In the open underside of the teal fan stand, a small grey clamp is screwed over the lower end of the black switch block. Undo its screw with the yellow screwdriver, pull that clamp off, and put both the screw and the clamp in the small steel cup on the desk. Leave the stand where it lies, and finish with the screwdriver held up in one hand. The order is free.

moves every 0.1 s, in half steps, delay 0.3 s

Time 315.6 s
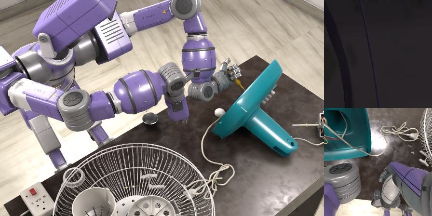C547 R509765495493569572521572434016t517525606i517568607m506544574r490540566e435720452 L570755540588464531495427431000t554400578i523454556m505456552r487458547e517700548

hold
hold
L501500497502502499500
hold
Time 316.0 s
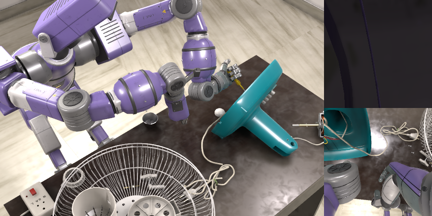C547 R509765495493569572521572434016t517525606i517568607m506544574r490540566e435720452 L570756540588468534498425434000t554400578i523454556m505456552r487458547e517699550

L500498500502500499500
L500498500
hold
L500502500498498501500
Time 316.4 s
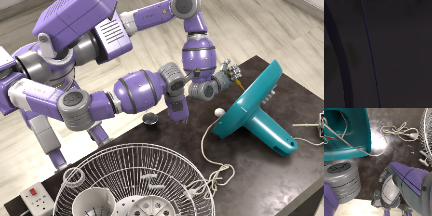C547 R509765495493569572521572434016t517525606i517568607m506544574r490540566e435720452 L570756540589467533497426433000t554400578i523454556m505456552r487458547e517699549

L499506503492494506500
L498510505484488514500
L496516506476480524500
L493522510468474530500
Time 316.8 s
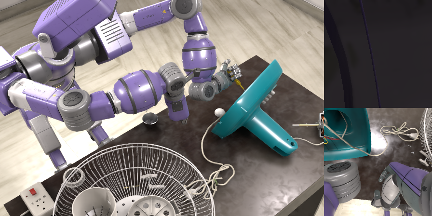C547 R509765495493569572521572434016t517525606i517568607m506544574r490540566e435720452 L570757541588471537501423436000t554400578i523454556m505456552r487458547e517699550

L491524509464472532500
L490524507463470535500
L489524505463474535500
L489524505461476534500
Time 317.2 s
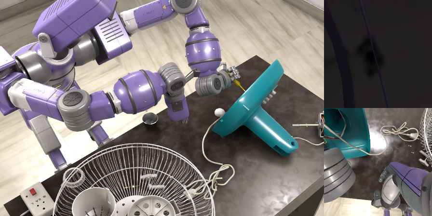C547 R509765495493569572521572434016t517525606i517568607m506544574r490540566e435720452 L568763543583501557530414458000t554400578i523454556m505456552r487458547e517700557

L488524503461476534500
L487524500461476534500
L486522498461478534500
L485522496460478532500
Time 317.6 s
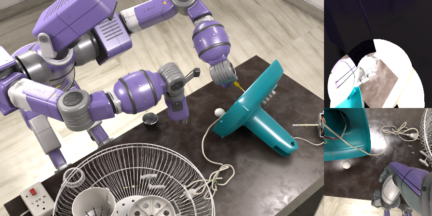C547 R509765495493569572521572434016t517525606i517568607m506544574r490540566e435720452 L565769544566538565556418491000t554400578i523454556m505456552r487458547e517703565

L484522494458478533500
L485520491459478535500
L484518490461478534500
L482516489458476533500
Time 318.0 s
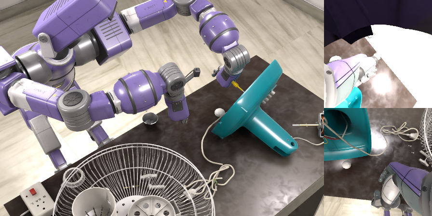C547 R509765495493569572521572434016t517525606i517568607m506544574r490540566e435720452 L561774543546567559571433520000t554400578i523454556m505456552r487458547e516709573

L483514486458476533500
L482512484458478533500
L481508482460478532500
L483504482460478532500
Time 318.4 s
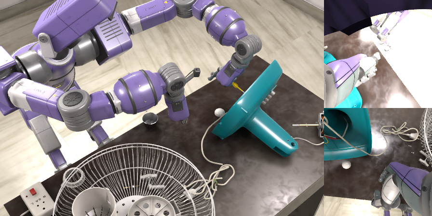C547 R509765495493569572521572434016t517525606i517568607m506544574r490540566e435720452 L556779539515592537579466552000t554400578i523454556m505456552r488458548e516714577

L482502480460476532500
L482498480461476534500
L484494479461476536500
L485490476460476536500
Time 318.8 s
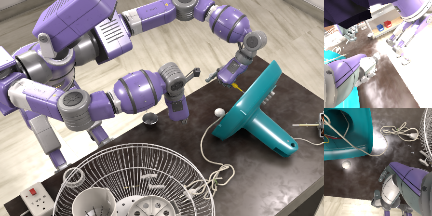C547 R509765495493569572521572434016t517525606i517568607m506544574r490540566e435720452 L550780534487599510572503569000t554400578i523454556m505456552r488458548e516719580

L487488477461476536500
L488486479461474536500
L490482478461472536500
L490480478461472536500
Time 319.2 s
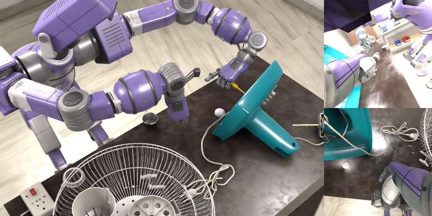C547 R509765495493569572521572434016t517525606i517568607m506544574r490540566e435720452 L546778528462590479554540574000t554400578i523454556m505456552r488458548e517724580

L493478479462474533500
L495476480463472535500
L498474481464472537500
L500472480466472536500
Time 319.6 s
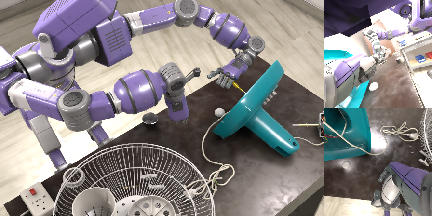C547 R509765495493569572521572434016t517525606i517568607m506544574r490540566e435720452 L544773522448568449526570567000t554400578i523454556m505456552r488458548e516728582

L502476486471476529500
L502480490480480523500
L502490495490488511500
hold
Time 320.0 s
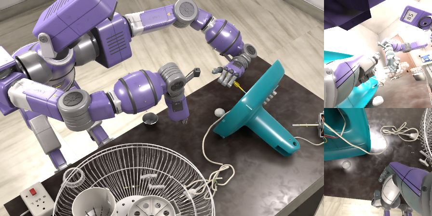C547 R509765495493569572521572434016t517525606i517568607m506544574r490540566e435720452 L544767518446544428498585553000t554400578i523454556m505456552r488458548e515731585

hold
L499500503505504496500
L497500503510508493500
L497500503512508492500
